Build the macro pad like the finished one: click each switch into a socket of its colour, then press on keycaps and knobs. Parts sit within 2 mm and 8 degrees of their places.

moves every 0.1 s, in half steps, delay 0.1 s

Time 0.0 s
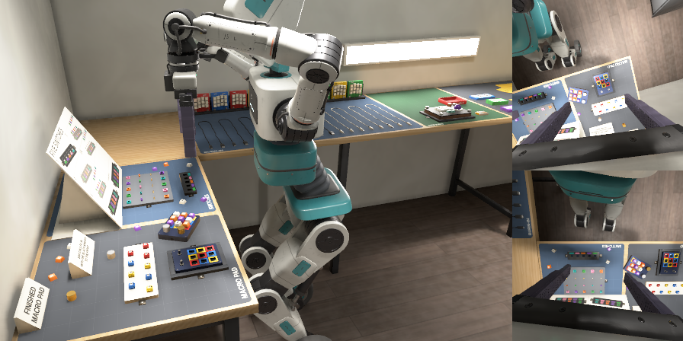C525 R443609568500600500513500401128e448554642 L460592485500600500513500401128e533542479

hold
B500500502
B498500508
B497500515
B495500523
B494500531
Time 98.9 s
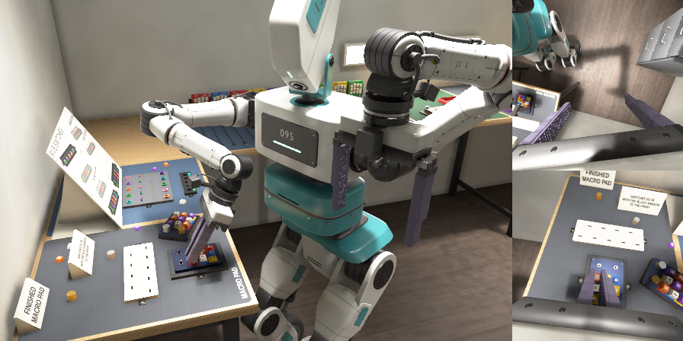C525 R456663469454588487473500596014e431591527 L545592397500600500564500423128e609542431

R500514500
R500502500
R500500500
hold
hold
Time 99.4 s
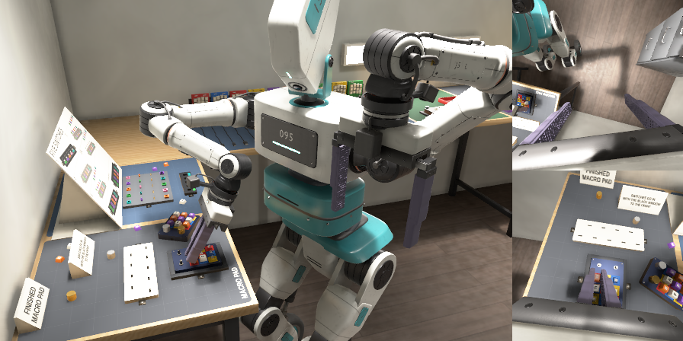C525 R456663469455589488473500596014e431591527 L544592397500600500564500423128e608543431

hold
R500500500500500500510
R500500500500500500505
hold
hold
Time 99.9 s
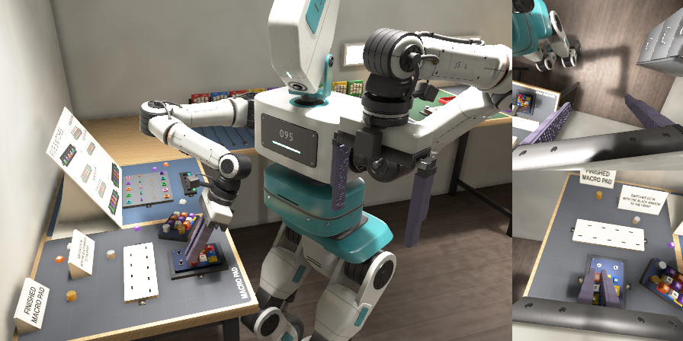C525 R456663469455589488473500596024e431590527 L544592397500600500564500423128e608542431

hold
hold
hold
hold
R498482500
R494464501
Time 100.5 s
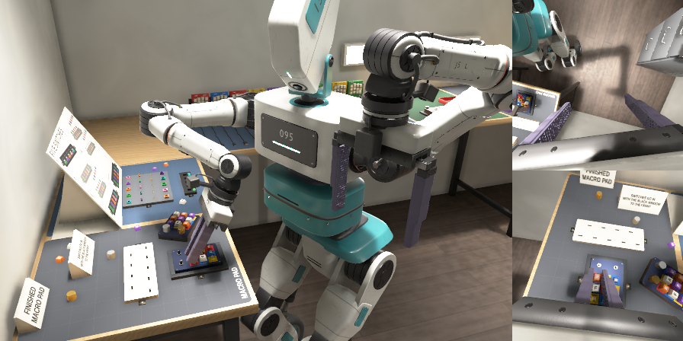C525 R456663469455589488473499596019e431590527 L544592397500600500564500423128e608543431

R481454502
R468454505500500498511
R447462509500502498500
R430472512503506497500
R415482515506510493500
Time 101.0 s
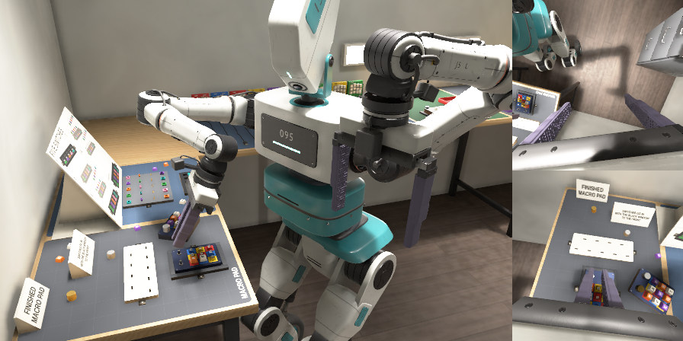C525 R446651471456589489474500597021e428585534 L544592397500600500564500423128e609543431

R406490517508512491500
R396494519508512491500
R389498521508512491500
R384500524508514491500
R384500524508514491500
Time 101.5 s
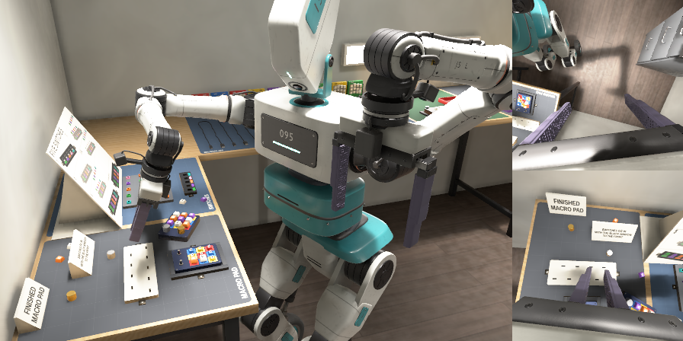C525 R415649476465594501486493599030e423586549 L544592397500600500564500423128e609543431

R386500525508512491500e497498512
R391500524506512491500
R397500523506514491500
R405502525506512493500
R411504524505508495500
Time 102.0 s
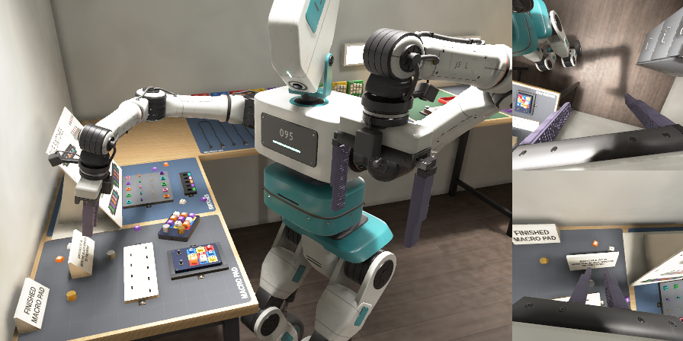C525 R388649482475596511497488599030e423587549 L544592397500600500564500423128e609542431

R419508526503506497500
R433520527
R447530528
R466540525
R481546521
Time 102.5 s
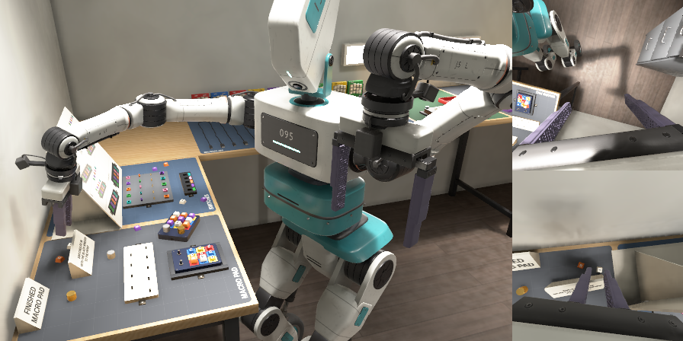C525 R370655490478597513500486599030e423590545 L544592397500600500564500423128e609542431

R490544516
R496536511
R499520504
hold
hold
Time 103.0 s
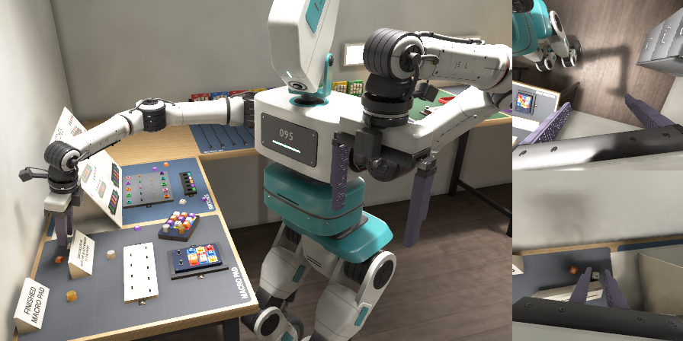C525 R368664493477596513500486599030e422595549 L544592397500600500564500423128e609542431

hold
R500500500
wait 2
R500510500500502500494
R500520500
R498524500
R498522500
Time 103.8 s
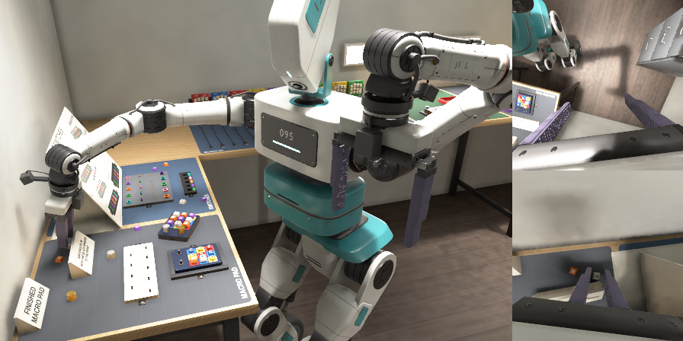C525 R368666493477596513501486599028e422596548 L544592397500600500564500423128e609542431

R500514500
R500506500
hold
hold
R500500500500500500476
hold
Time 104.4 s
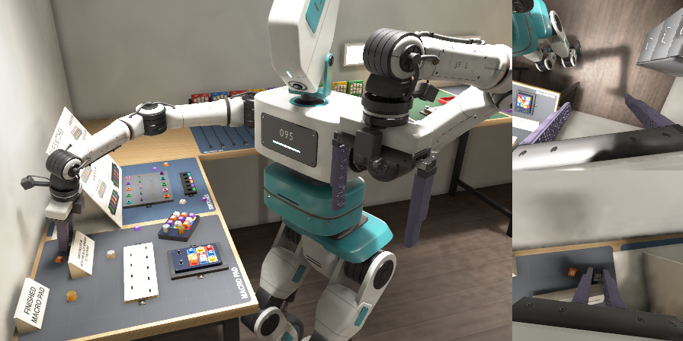C525 R367669493477596513501486599024e422597548 L544592397500600500564500423128e609542431

hold
hold
hold
hold
R500486500
R500468500
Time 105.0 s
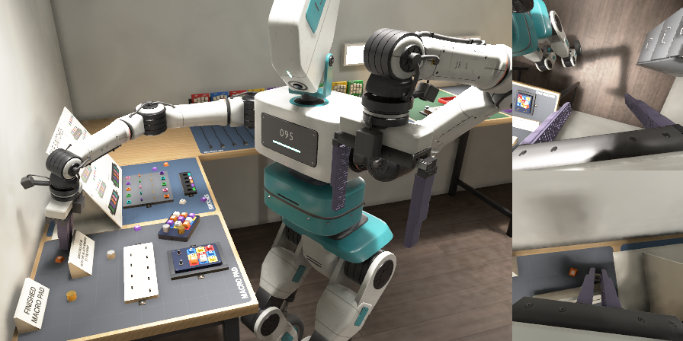C525 R367668493477596513501487599014e422597548 L544592397500600500564500423128e609542431

R501450496
R502442490
R510436482
R522438474
R549454470
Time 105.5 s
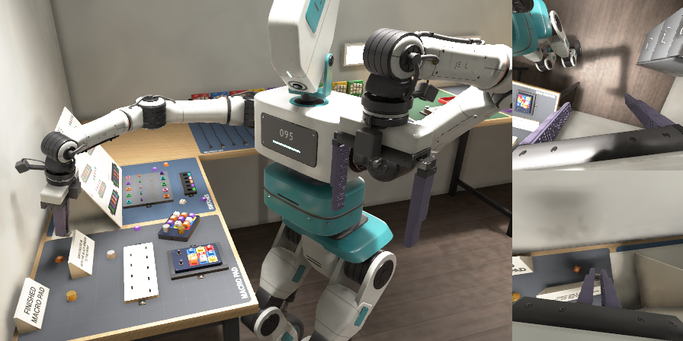C525 R368655491477596513501487599014e423591546 L544592397500600500564500423128e609542431

R576474469
R595490475500492500500
R608498482500480498500
R615502488498456498500
R619504491495434497500
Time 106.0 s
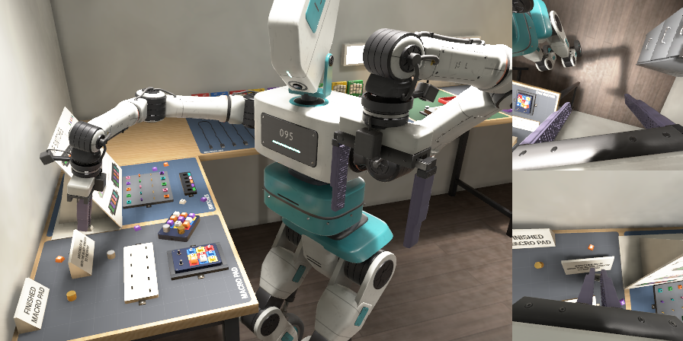C525 R393648483475596510489487598014e422587552 L544592397500600500564500423128e609542431

R621506491495422495500e494494556
R620506493495416493500e497498544
R622506493495414493500
R622508495497414493500
R622510495498414491500
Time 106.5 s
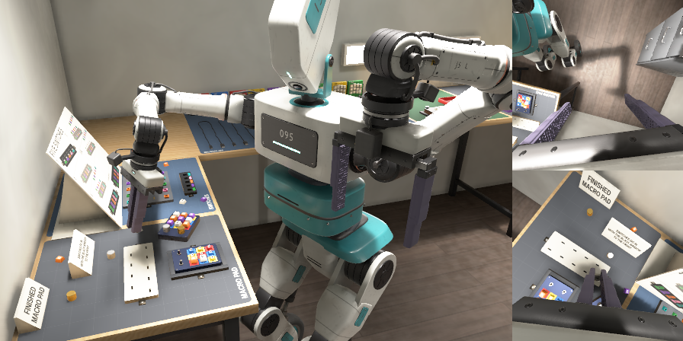C525 R426649482479597487424492564014e421588564 L544592397500600500564500423128e608542431

R622512495498412491500
R615514496500412492500
R607516498500416492500e501510486
R593520497500432492500
R576524500499450494500
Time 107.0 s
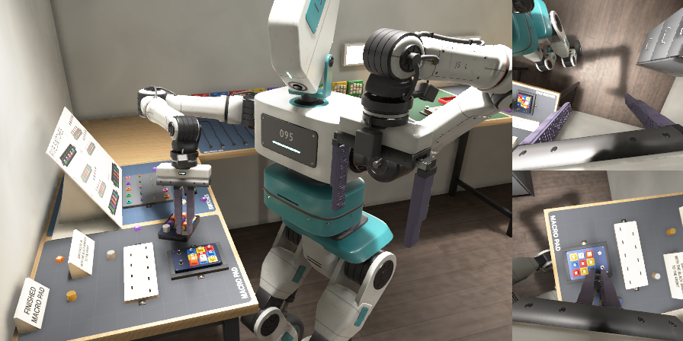C525 R454653482498597477400497497014e420590563 L544592397500600500564500423128e608543431

R553530501501472496500
R533534501500490498500
R516524499
R504512499
R500506500
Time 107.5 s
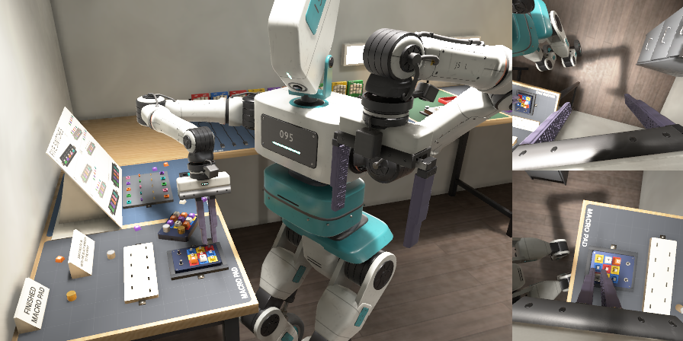C525 R467660482506597478404500473014e420594558 L544592397500600500564500423128e608543432

hold
hold
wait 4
R498506502
R497510503500502500500
R500510502
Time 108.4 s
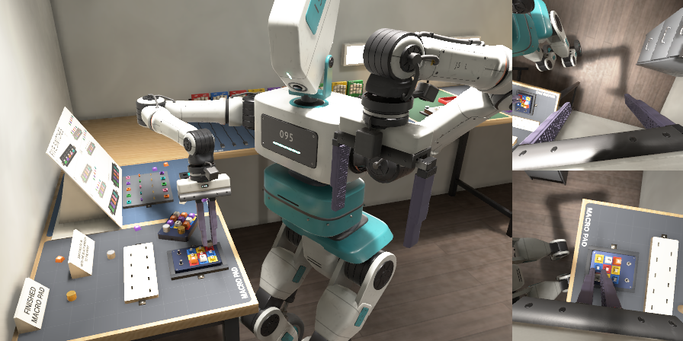C525 R467662482506597478404500473014e420596559 L544592397500600500564500423128e608543432

R500510500
R500512500
R500514500
R500520500
R500526500
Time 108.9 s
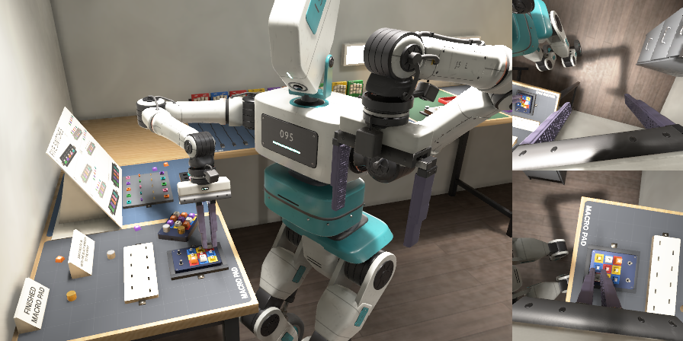C525 R467663482506597478404500474014e420596559 L544592397500600500564500423128e608543432

hold
hold
R500512502
R500502502
R500500500
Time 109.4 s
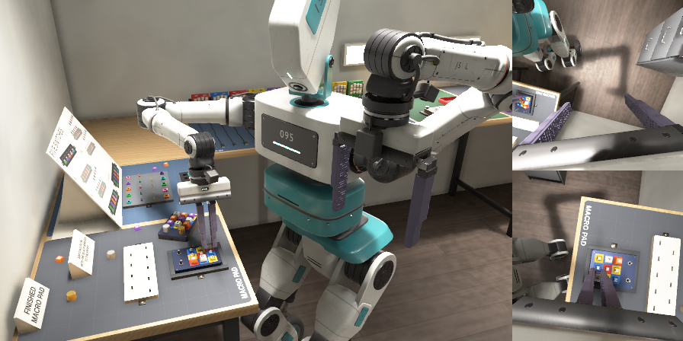C525 R467663482506597478404500474014e420597559 L544592397500600500564500424128e608543432

hold
R500500500
hold
R500500500500500500510
R500500500500500500505
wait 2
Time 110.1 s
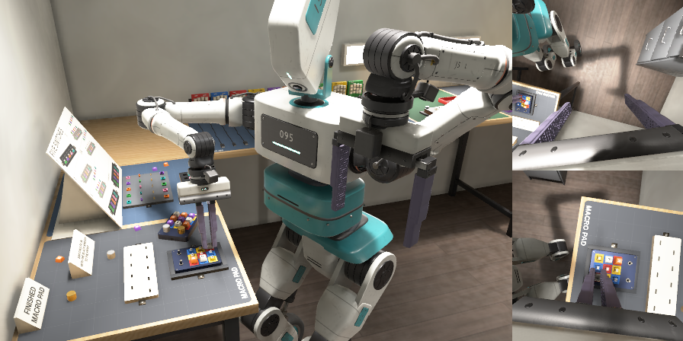C525 R467663482506597478404500474022e420597559 L544592397500600500564500423128e608543432

hold
hold
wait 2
R499490504500502500500
R494476511500508500500
R477450530500524500500
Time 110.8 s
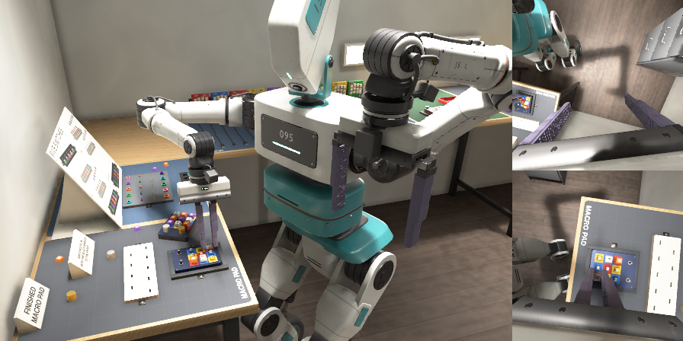C525 R467662482506597478403500474019e420596559 L544592397500600500564500423128e608543432

R455430548498542500511
R425436555498558500500e505468589
R396456555498570500500e513476593
R382478565498576502500
R380494583500576502500
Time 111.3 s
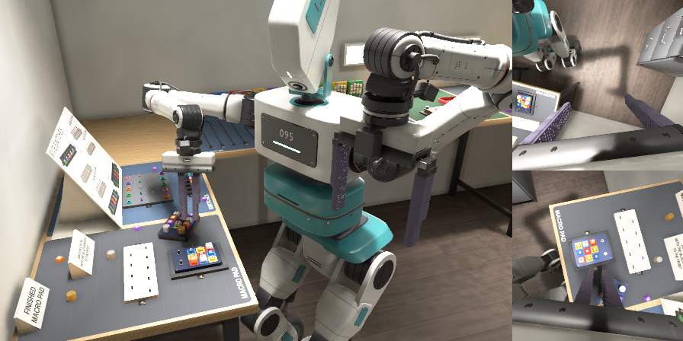C525 R451648494496597475402500518019e421589578 L544592397500600500564500423128e609542431

R381500605500576502500
R386500623497576503500
R398500640499574504500
R412500653501574504500
R431500659501576504500
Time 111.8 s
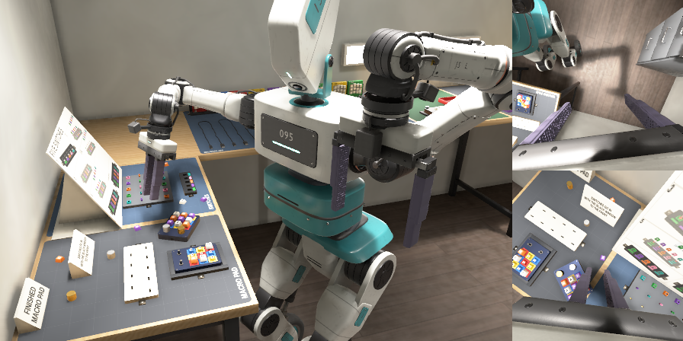C525 R419647524479596483438501579030e433594610 L544592397500600500564500423128e609543431

R449502663501576504500
R466502658501576504500
R482500652501576504500e582522556 Le500500498
R498500641503576503500e571524542
R511500631503576503500
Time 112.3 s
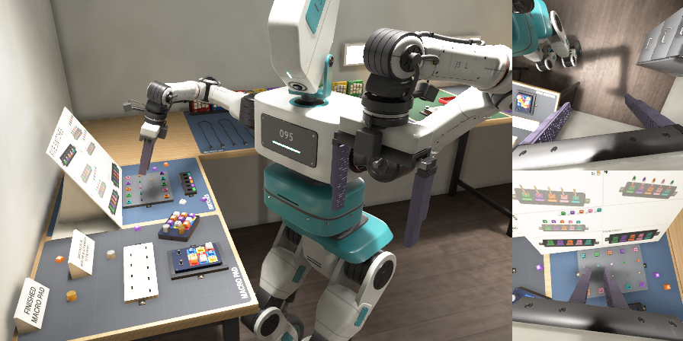C525 R406647567470595501506501600030e458600633 L544592397500600500564500424128e609543431

R522502619503576503500
R525506612503576503500e557482522
R499524610503576503500e540468515
R466544611504572501500e511476504
R456562599504562501500e490490500
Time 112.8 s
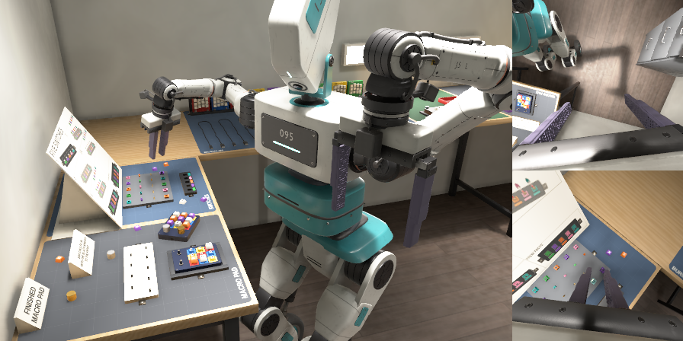C525 R408651604479595524576501565030e474598640 L544592397500600500564500423128e609543431

R463566578504550501500e481494494
R478548546504530501500e484498497
R488526518502512502500
R493510503
hold
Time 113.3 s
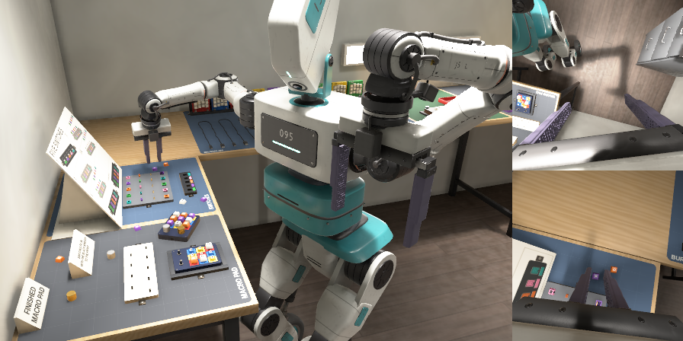C525 R401663618488594532593500537030e472598639 L544592397500600500564500423128e609543431

hold
hold
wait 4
R498500498
hold
hold
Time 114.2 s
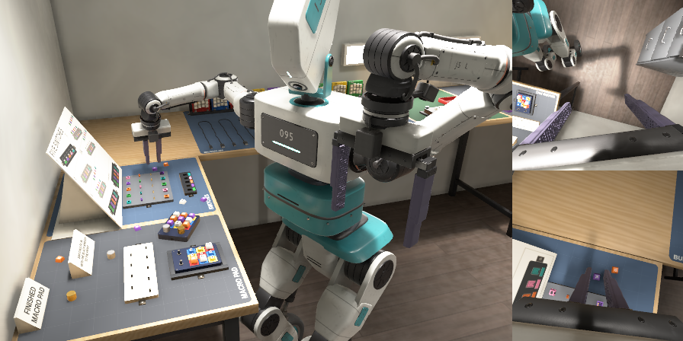C525 R401663618487594532593500537030e471598639 L544592397500600500564500423128e609543431

hold
R500512500500502500495
R500522498
R500524498500502498500
R500522498
R498514500
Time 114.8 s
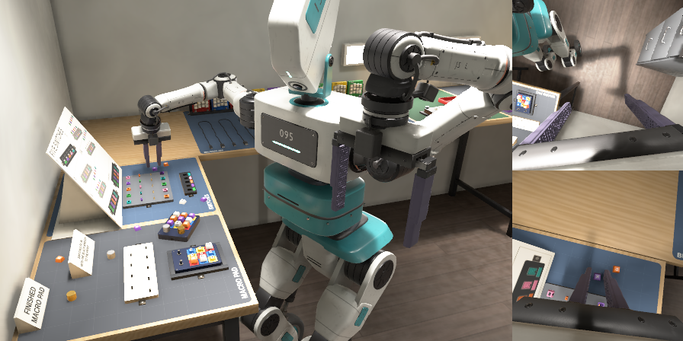C525 R401667618488594532593500536030e470598639 L544592397500600500564500423128e609543431

R500506500
hold
R500500500
R500500500500500502475
hold
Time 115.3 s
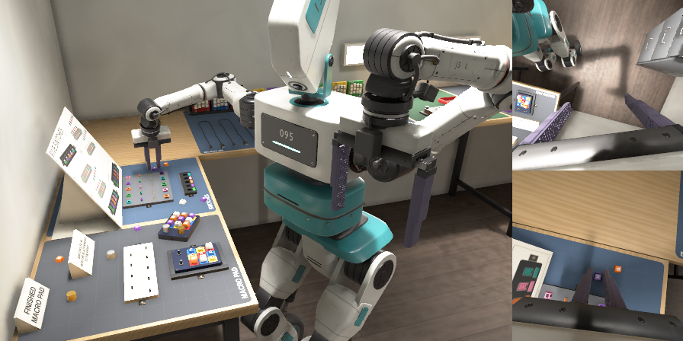C525 R401669618488594532593500536016e470597639 L544592397500600500564500423128e609543431

R500500500500500500500
hold
hold
hold
R500492498
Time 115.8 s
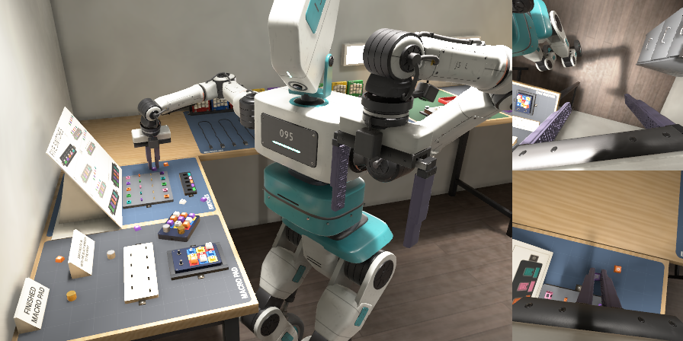C525 R401669618488594532593500536014e470597639 L544592397500600500564500423128e609543431

R504476493500496500500
R513448470500480500500
R522424443500464500500e509506504
R533418413500446498500e502508502
R536428391500432498500e488506497
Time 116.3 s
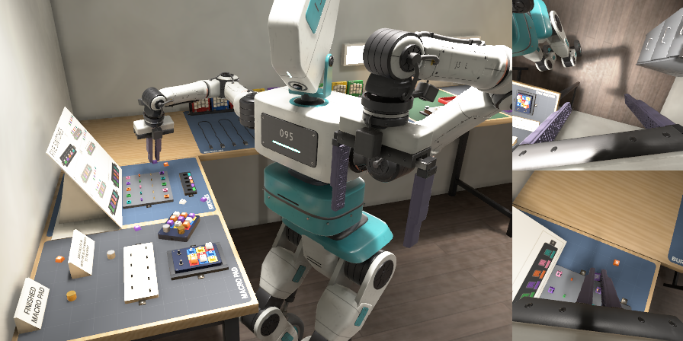C525 R406653605479594528581500559014e472598640 L544592397500600500564500423128e609542431

R513454384500426498500e469502491
R486480384500424498500e451500481
R473494378498422500500e440498473
R477500370498422500500
R487500362498422500500
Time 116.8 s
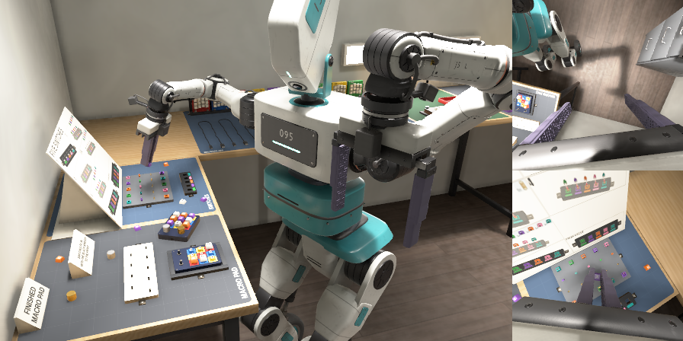C525 R404647576467594510528499596014e462598635 L544592397500600500564500423128e609543431

R498500354498424500500
R516500350498424500500
R533500347498422500500
R549500347498422500500
R565500350498424500500e434494418
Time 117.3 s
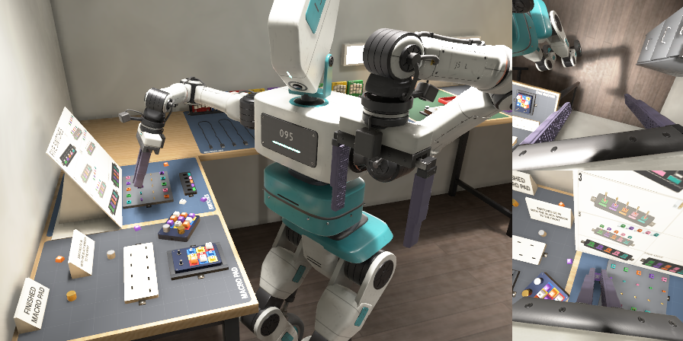C525 R409647535469594486456499590014e442597620 L544592397500600500564500423128e609543431

R581500360498424500500e440494416
R593500373498424500500e449494413
R602500387498424500500e457494413
R607502402498424498500e465498415
R611514420498424498500e474504423
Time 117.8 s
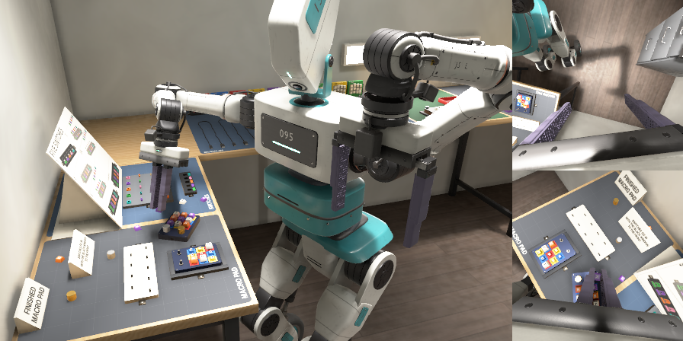C525 R433647500486594469407499537014e426595596 L544592397500600500564500423128e609543431

R609528431498424498500
R581544429498432500500
R547556426498446500500
R522548447498466500500
R507530475500486500500
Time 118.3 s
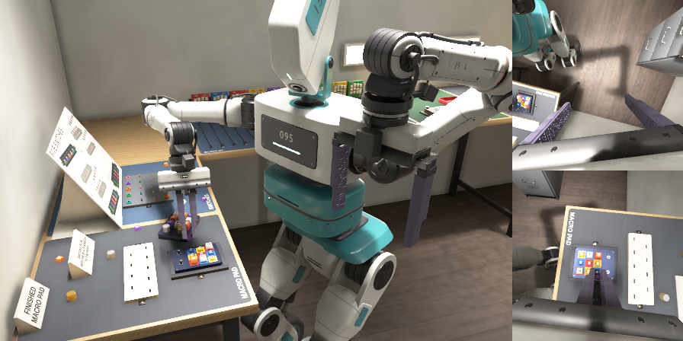C525 R455657480508594467403500476014e420600573 L544592397500600500564500423128e608543431

R501514494500496500500
R498508500
R498506502
hold
hold
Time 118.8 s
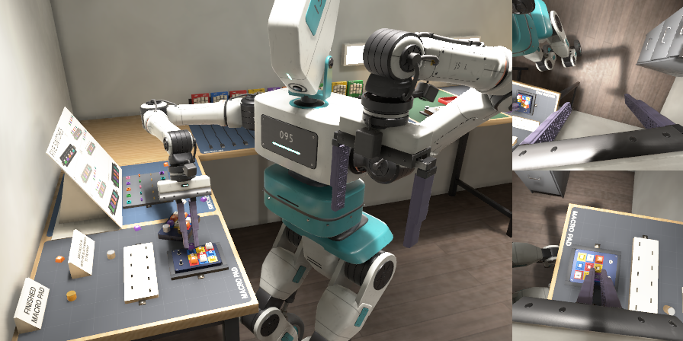C525 R456661479509594467404500473014e420602570 L544592397500600500564500423128e608543431

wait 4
R498502502
R497504503
R498506502
R500508500
R500508500
R500508500
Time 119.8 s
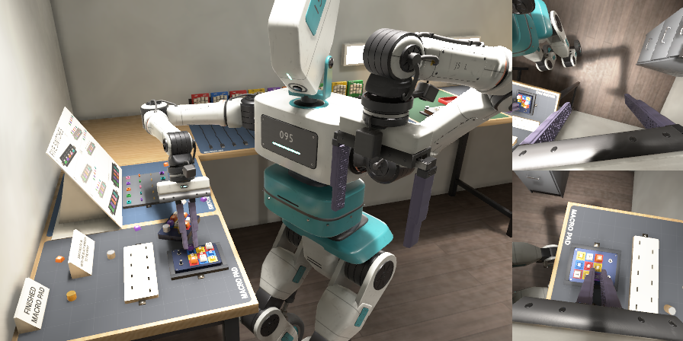C525 R455662479509594467404500473014e420603571 L544592397500600500564500423128e608543431

R500512500
R500516500
R500520500
R500526500
R498526500
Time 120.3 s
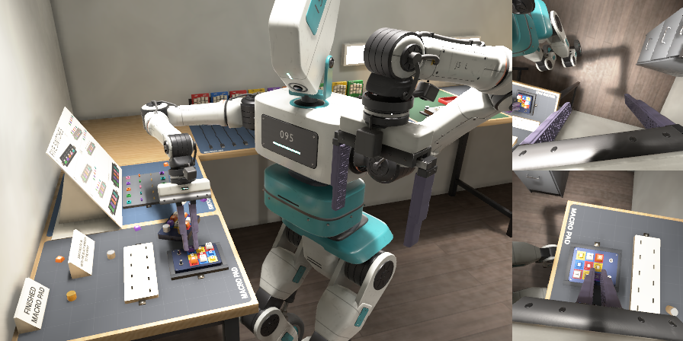C525 R455663479509594466404499473014e420604571 L544592397500600500564500423128e608543431

R498524500
R498514500
R498504500
R500502500
hold
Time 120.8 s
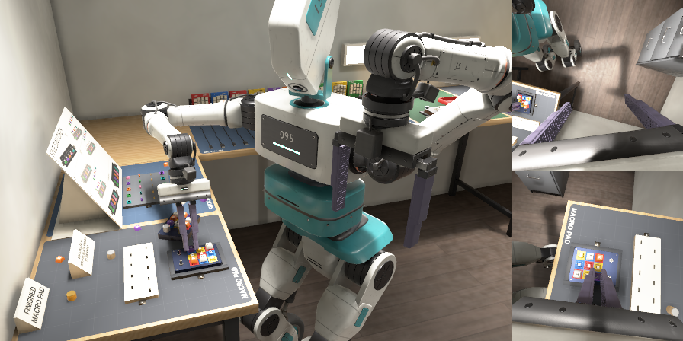C525 R455663479509594467404500473014e420604571 L544592397500600500564500424128e608543431

hold
hold
R498500500500500500510
R498500500500500500505
hold
hold
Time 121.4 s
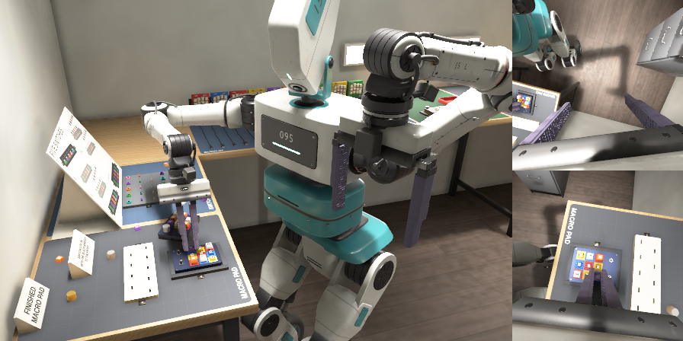C525 R455663479509594467404500473024e420604571 L544592397500600500564500423128e608543431

hold
hold
hold
hold
R498490502500502500500
R492480507500506500500
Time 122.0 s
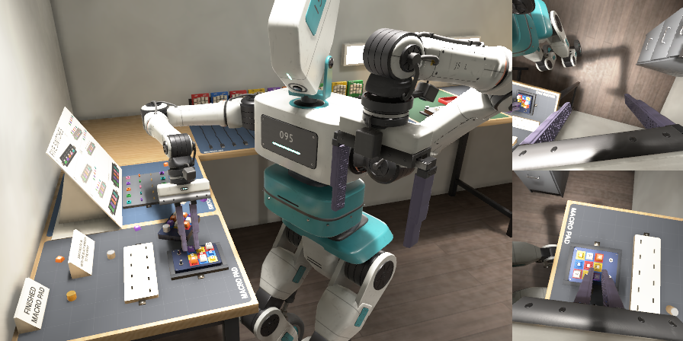C525 R455663479509594467404500473019e420604571 L544592397500600500564500423128e608543431

R473472521500522500500
R449472536500540500511
R427482554500556500500
R412494565500570500500
R405500570500576500500
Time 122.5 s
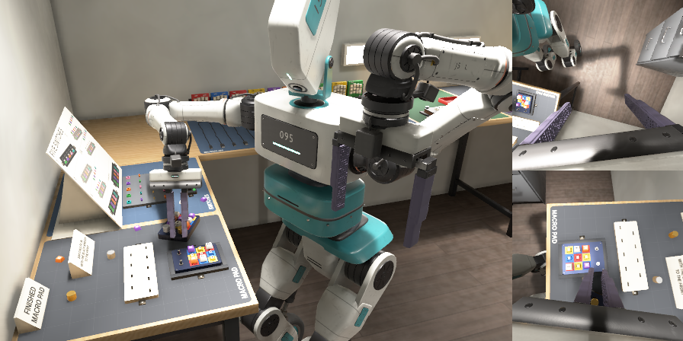C525 R442657489497594466400500508029e422601586 L544592397500600500564500423128e608543431

R405502572500576500500e521490566
R404502574502574500500
R407502570502572500500
R420514560500564500500
R437528548500552502500
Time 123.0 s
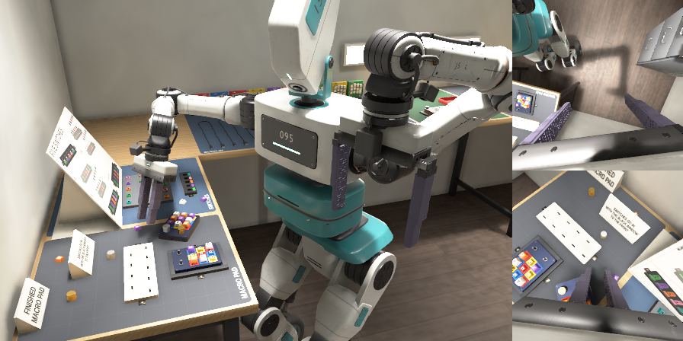C525 R418657506478594474425500567030e427600598 L544592397500600500564500423128e608543431

R463528529502530502500
R483520511502512500500
R495510503
R500504500
hold
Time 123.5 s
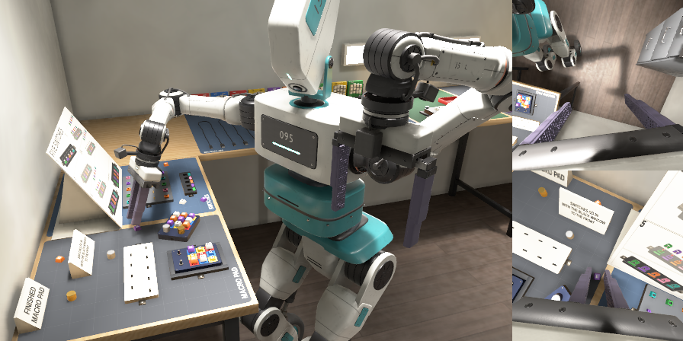C525 R409663514472594481445500584030e428601601 L544592397500600500564500423128e608543431

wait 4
R502500500
hold
hold
hold
R498510500500498500494
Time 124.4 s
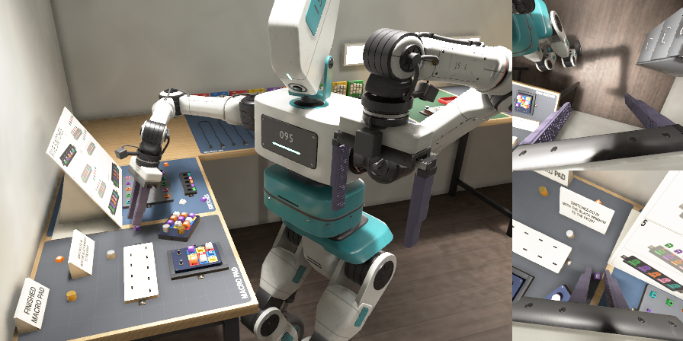C525 R409663514471594481445500583030e428601601 L544592397500600500564500423128e608543431

R498520498
R500524500500498500500
R500522500
R500514500500498500500
hold
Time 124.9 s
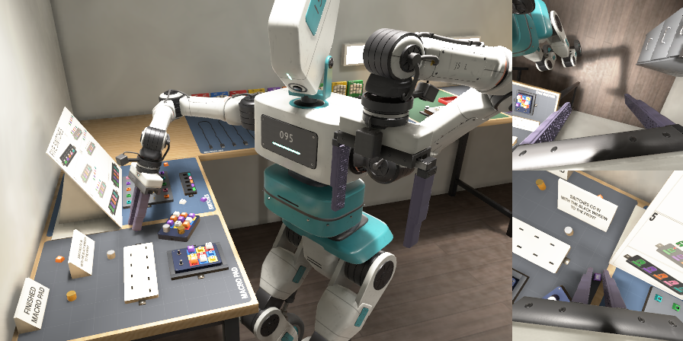C525 R409668513472594481443500582024e428603601 L544592397500600500564500423128e608543431

hold
R500500500500500500476
hold
hold
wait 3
R500492498
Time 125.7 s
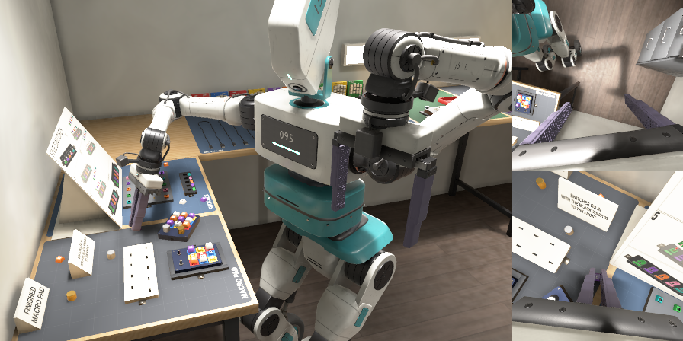C525 R409669513472594481443500582014e428603601 L544592397500600500564500423128e608543431

R505480495
R524456483500504500500
R546438469500508500500
R570442452500512500500e470478430
R587458437500514500500e466478399 Le502500498
